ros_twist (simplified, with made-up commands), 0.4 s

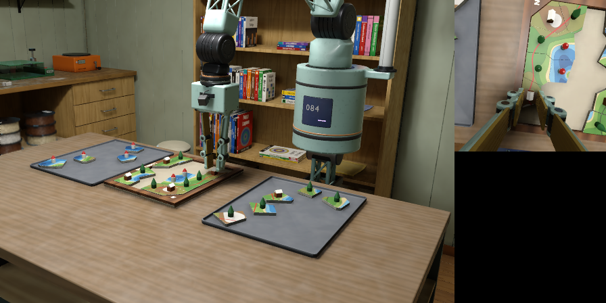R 751 -75 859, 0 0 -100, -2 -100 0, 29. Camera 1838 663 1298, -81 -51 -29, -54 84 2

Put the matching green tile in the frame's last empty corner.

twist: {linear: {x: 0.069, y: 0.063, z: 0.045}, angular: {x: 0.01, y: 0.00, z: 0.15}}
gripper: {position: 0.032}
